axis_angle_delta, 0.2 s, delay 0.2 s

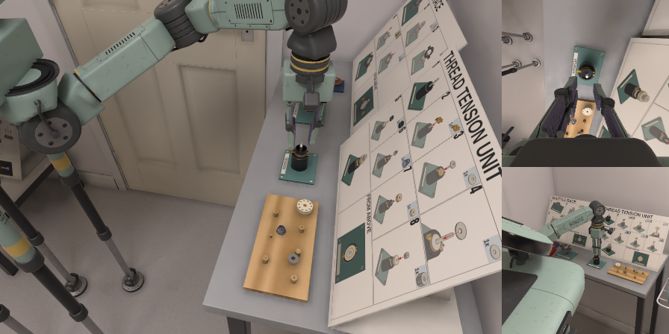R 754 -74 104, 0 0 -100, 100 -9 0, 27. Camera 642 -589 529, 1 71 -70, 100 -4 -2

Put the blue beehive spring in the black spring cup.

position: -3.0 -8.9 -0.4; rotation: 0.00 0.00 -1.00 27.8
